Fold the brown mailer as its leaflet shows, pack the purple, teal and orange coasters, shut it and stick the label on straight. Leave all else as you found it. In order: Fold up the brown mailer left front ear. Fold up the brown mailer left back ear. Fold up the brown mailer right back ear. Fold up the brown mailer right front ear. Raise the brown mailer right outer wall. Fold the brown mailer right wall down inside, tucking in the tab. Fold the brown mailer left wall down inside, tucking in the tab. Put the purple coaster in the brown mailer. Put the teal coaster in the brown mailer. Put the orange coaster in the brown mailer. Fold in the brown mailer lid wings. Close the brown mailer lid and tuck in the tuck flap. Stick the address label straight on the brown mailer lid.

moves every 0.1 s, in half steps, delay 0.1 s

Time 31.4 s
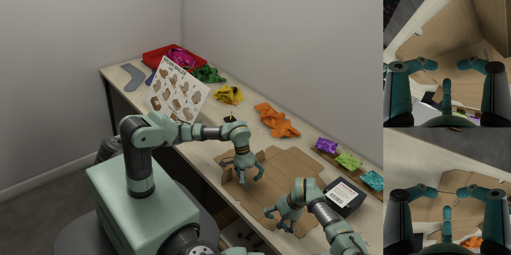C540 R587740403489597521461477589040t500472633i524514633m476514633e596671319 L566739445527593474447537576041t500529633i524486633m476486633e482702476

R498514500 L498520498500498500500
R500526502500498500500 L500540498
R498534502 L500554498500496500500
R498532502 L498548498
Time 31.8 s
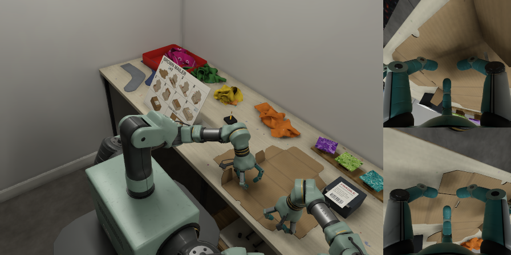C540 R587742403489597521461477589040t500472633i524514633m476514633e596672319 L566742445527593474446537576041t500529633i524486633m476486633e481704476

R498528500 L496530498
R498524500
R494516508
R488510514
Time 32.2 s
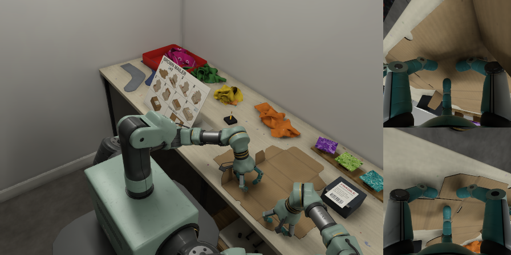C540 R587747403489597521460477589040t500472633i524514633m476514633e595675320 L566746446527593476446535576039t500526631i524486633m476486632e481705475

R483506519 Lt500503502
R481504521
R483496517500498500500 Lt500504503
R486490514t500503500
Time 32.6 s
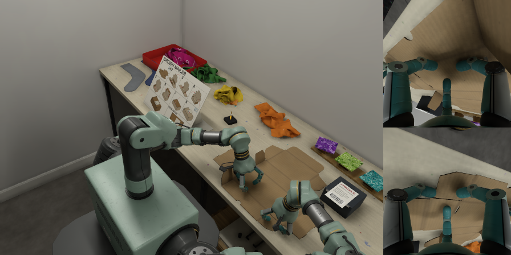C540 R586747406490597520460478589043t500468633i524514633m476514633e595676323 L566746446527593477445535576040t500527631i524486633m476486633e481705475

R488484510t500506500
R488478510t500508498
R488472512t500510497 Lt500503503
R486470514t500512496
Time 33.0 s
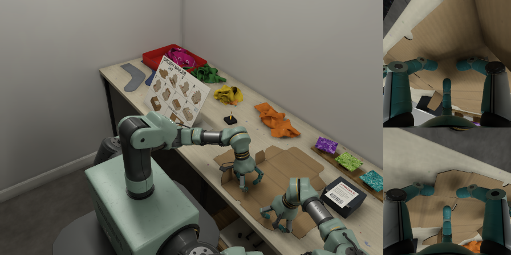C540 R585745406490598520460478589045t500465636i524514633m476514633e595675324 L566746446527594477445534576040t500528632i524486633m476486633e482705475

R481468519t500513495
R477468525t500514494
R473468531t500515494
R475470529t500500499
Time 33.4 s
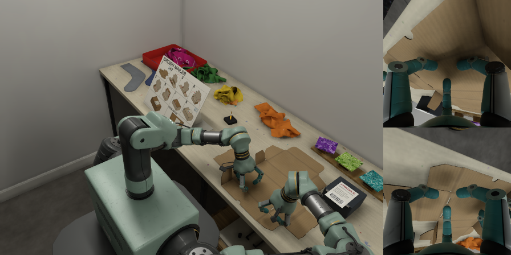C540 R583739410489597520459477589037t500477631i524514633m476514633e595672326 L566746446527594477445534576040t500528633i524486633m476486633e481705475

R473472531t500495502
R471478535t500493503
R471484537504500502500 Lt500504502
R469492539506500504500
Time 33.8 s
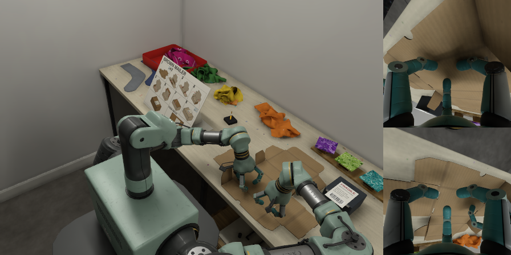C540 R579734415489597520460477589040t500473632i524514633m476514633e594669332 L566746446527594477445534576040t500528633i524486633m476486633e481705475

R467504541510500506500
R465516543510500506500
R467528543510500506500
R469532539508500506500 Lt500504502
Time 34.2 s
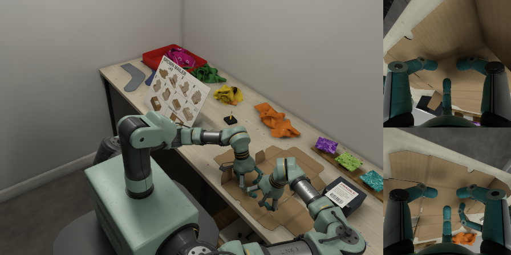C540 R573735423486596525460471587040t500472633i524514633m476514633e593672337 L566746446527594477445534576040t500528633i524486633m476486633e482705475

R479526525506500504500
hold
hold
hold
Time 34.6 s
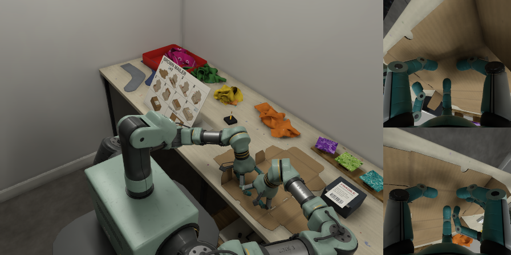C540 R570739427484595528461468586040t500472633i524514633m476514633e592676341 L566746446527594477445534576040t500528633i524486633m476486633e482705475

hold
L496520496t500504501
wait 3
Lt500504503
R498504498
hold
hold
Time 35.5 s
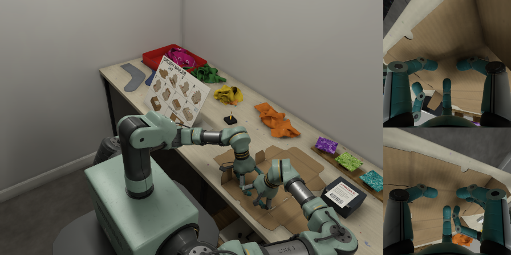C540 R570739427484594528461467586040t500472633i524514633m476514633e592676340 L566746446527594477445534576040t500528632i524486633m476486633e482705475

hold
R519494473492500496500 L496500496
R540490445486500490500 L496484496
R559492420484500489500e513464456 L496480496
R561502408490500492500
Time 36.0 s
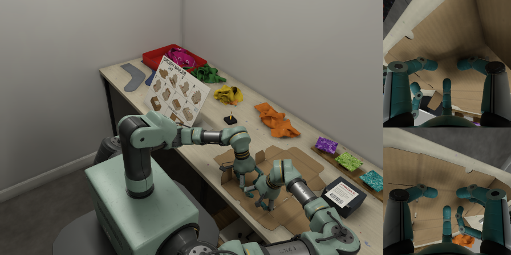C540 R573738424486596525461471587040t500472633i524514633m476514633e593674338 L566745446526593476445535576042t500530634i524486633m476486633e482705475

R563512402 Lt500498499
R563518404 Lt500497498
R544516433498500500500 Lt500497498
R521510467 Lt500498499
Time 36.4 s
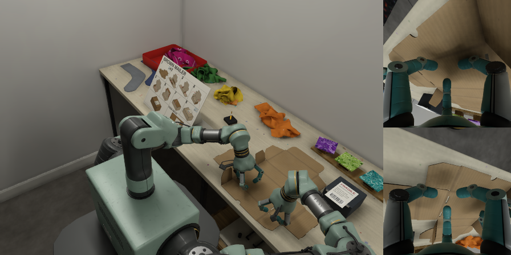C540 R585739407489597521460476588040t500472633i524514633m476514633e595671324 L566743445527593475446537575042t500530634i524486633m476486633e481705476

hold
hold
hold
hold
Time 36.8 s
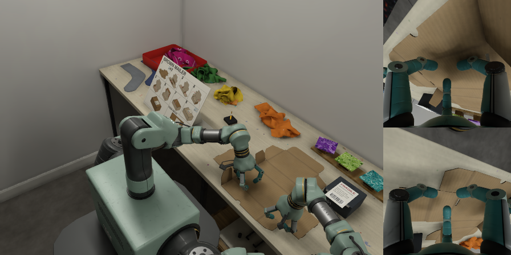C540 R588741403489597520460477589040t500472633i524514633m476514633e596672320 L566743446527593474446537575041t500529633i524486633m476486633e481705476

hold
R496500498
hold
hold
R494516498 L496520500500502500500
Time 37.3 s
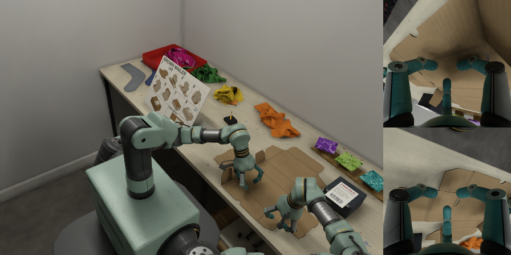C540 R588741403489597520460477589040t500472633i524514633m476514633e596671320 L566743445527593474446537575040t500529633i524486633m476486633e481705476

R492532498500502500500 L496536500
R492544498 L496536500500502500500
R494538502
R492528508
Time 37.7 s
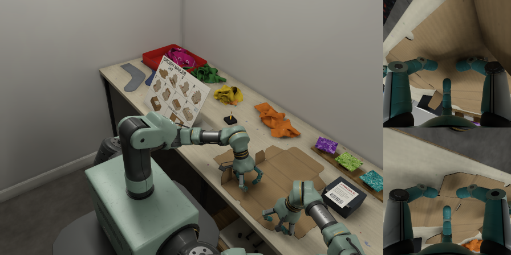C540 R587745403489597521460477589040t500472633i524514633m476514633e595674320 L566746446527593475446536576039t500526631i524486633m476486633e481706475

R487514518 Lt500503502
R483504523
R481502523 Lt500504503
R483494517 Lt500504503
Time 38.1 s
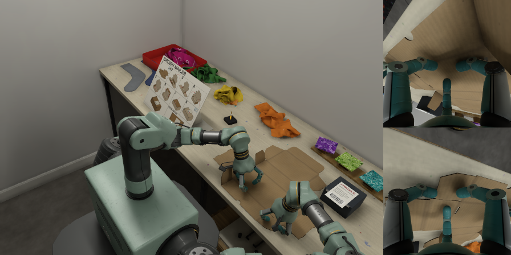C540 R586748405490597520461477589041t500471632i524514633m476514633e595676323 L566746446527593476446535576039t500526631i524486633m476486633e481705475

R486488514t500504500 Lt500504503
R488482512t500506499
R488478510t500508498
R488476512t500510497 Lt500504503
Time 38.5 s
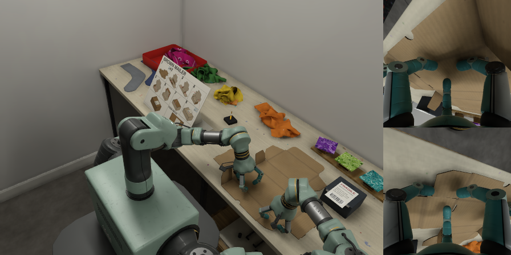C540 R585746407490597520461478589045t500465635i524514633m476514633e595675325 L566746446526594477446534576040t500528632i524486633m476486633e481705475

R486474514t500512496
R483470519t500513496
R479468523t500513495
R475468531t500512496 Lt500502502
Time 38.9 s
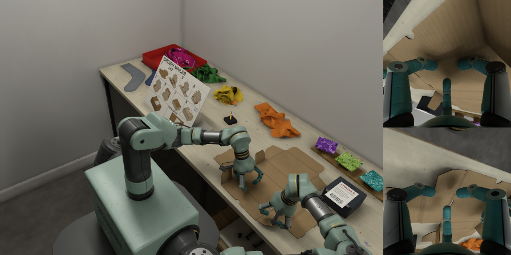C540 R584741408490597520461478589043t500468634i524514633m476514633e595673325 L566745446526594477446534577041t500529633i524486633m476486633e482705475

R471474537t500512496
R469480543 Lt500501502
R469484541t500504500
R471482537504500502500t500500501
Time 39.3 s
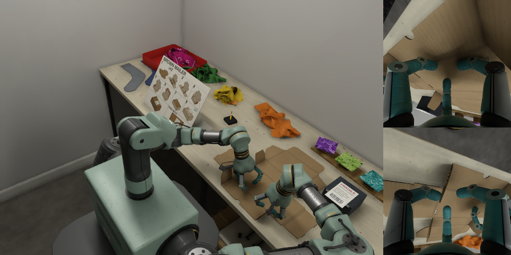C540 R580736413489597520460477589035t500479629i524514633m476514633e595670331 L566746446526594477446534577040t500528633i524486633m476486633e481705475

R469486535508500504500t500498502 Lt500503502
R467500539510500506500t500497502 L498520494
R465514543510500506500t500496502
R466526545510500506500t500496501 Lt500503501
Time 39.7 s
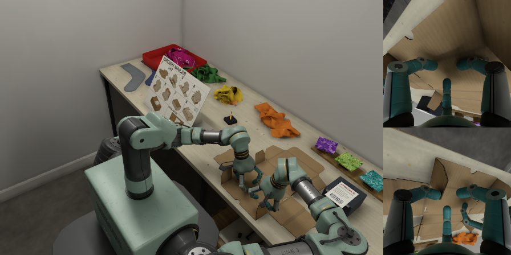C540 R575734420488596523461473588036t500478631i524514633m476514633e594670336 L566746446526594477446534577040t500528633i524486633m476486633e481705475

R469532539508500506500t500496501
R479526523506500504500t500496501
Lt500503502
R498504502t500497500
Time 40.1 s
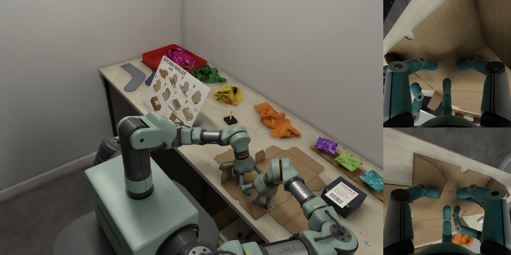C540 R569738427484595528462468587040t500473633i524514633m476514633e592676341 L566746446526594477446534577040t500528632i524486633m476486633e482705475

hold
Lt500503502
hold
hold
Rt500501500
hold
R500504498
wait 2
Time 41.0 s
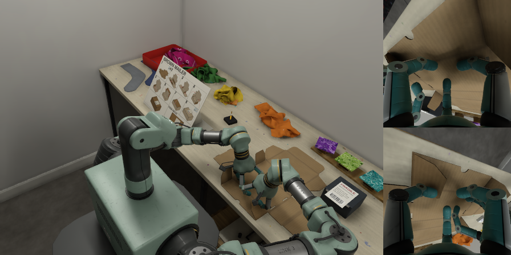C540 R569738427484594529462467586041t500471632i524514633m476514633e592676341 L566746446526594477446534577040t500528632i524486633m476486633e482705475

R511488480492500494500t500502501i498499500m502499500 L498506496
R521476463484500489500t500505501i495498500m505497500 L502494498496500496500t500503503
R526478445477500481500t500505500e502448506 L530488509508498494500
R518492439475498479500t500504500i495497500m505497500e500450510 L559486520522496491500
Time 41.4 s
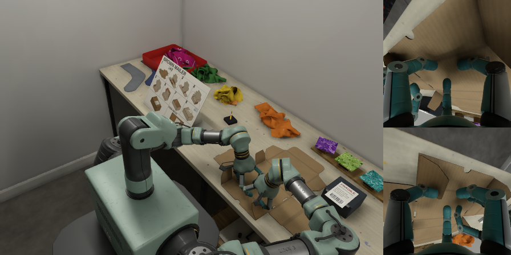C540 R572737425487596525461472588037t500473633i523513633m477513633e593674340 L566745446526594476446535577041t500529633i524486633m476486633e482705475

R512504436473496475500t500503500i496497500m505497500e495458518 L583484529534496491500t500499499e579450469
R510508438475496477500t500503500i496497500m505497500 L585490529538494491500t500497498e581444469
R505506458481496483500t500503500i495497500m505497500 L571504526534494491500e569452470
R501502478t500504500i495497500m505497500 L549522520524496493500e551472472
